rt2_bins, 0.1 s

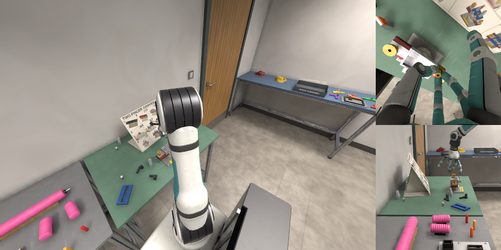R 485 -312 160, 16 -12 -98, -35 -93 5, 12, tips 0 -14 146, 90 -29 145, 8 12 147, -9 11 147, -89 -29 145. Base. Camera -8 117 771, 47 -63 -63, -80 -60 0

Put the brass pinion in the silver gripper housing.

0 122 136 124 134 139 143 255 128 128 128 128 128 128 128 128 128 128 128 128 128 128 128 128 128 128
